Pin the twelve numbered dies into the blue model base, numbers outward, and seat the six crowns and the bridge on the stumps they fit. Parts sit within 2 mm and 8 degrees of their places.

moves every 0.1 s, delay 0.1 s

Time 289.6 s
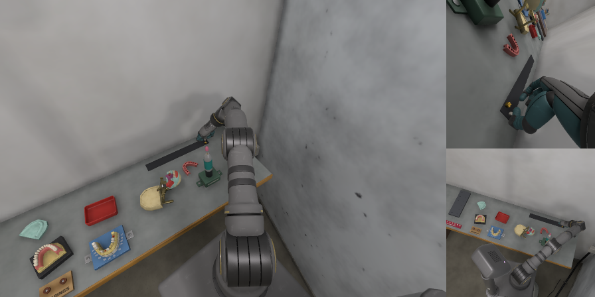C547 R480666415484594529412500452008t514524591i515554592m505536562e512598342 E461548

R501500497501484500500
R501500496501489500500
Re500532499
Re500526499
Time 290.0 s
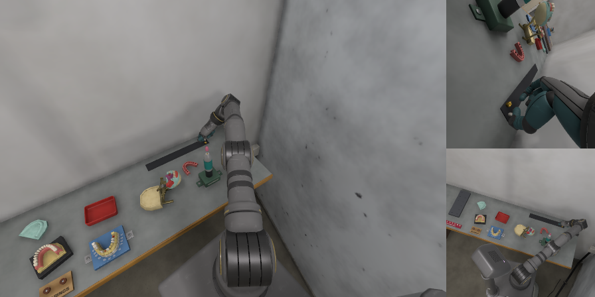C547 R480666415479594527422501437008t514524591i515554592m505536562e512612343 E461548

Re500525499
Re500524499
Re500524499
Re500524499
Re500524499
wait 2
R499501500
R499503499
R499506499
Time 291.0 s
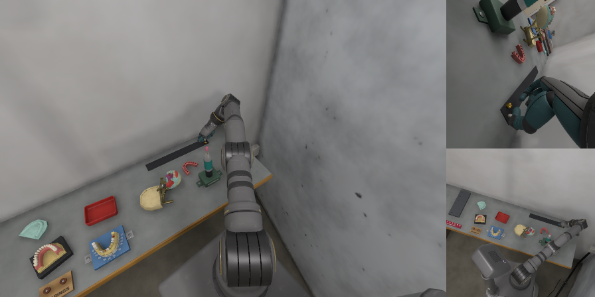C547 R480666415478594527423501436008t514524591i515554592m505536562e512612344 E461548

R500507498
R500508498
R500509498
R499509498
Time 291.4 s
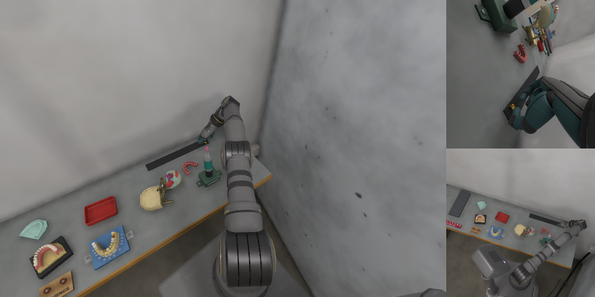C547 R480668414478594527423500436008t514524591i515554592m505536562e511611344 E461548

R499509498
R499508498
R499506498
R500504499
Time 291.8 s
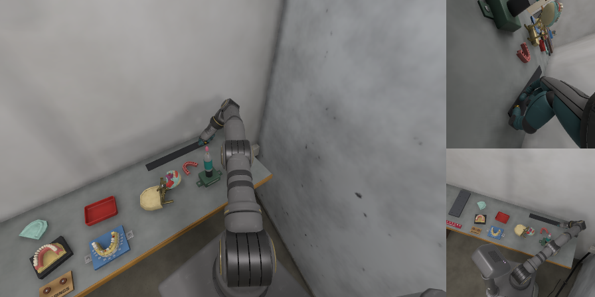C547 R480671413478594527423501436008t514524591i515554592m505536562e511611344 E461548

hold
hold
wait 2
Rt500503500i500497500
Rt500505500i500494500
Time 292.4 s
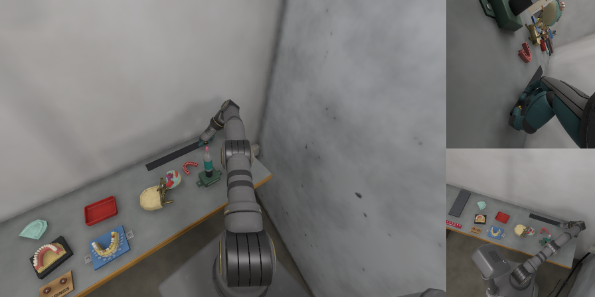C547 R480672413478594527423501436008t514524591i515554592m505536562e511610344 E461548

hold
Ri501494500
Ri501494500
Rt500502500i501494499
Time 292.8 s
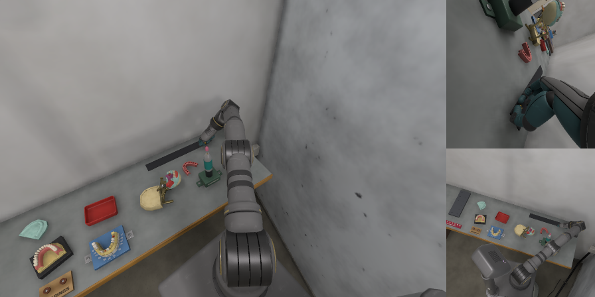C547 R480672413478594527423501436000t515529591i515548592m505536562e511610344 E461548

Rt500499499i500499498
Rt501502498i501497497m500500499
Rm500500497
Rt500504498i500497499
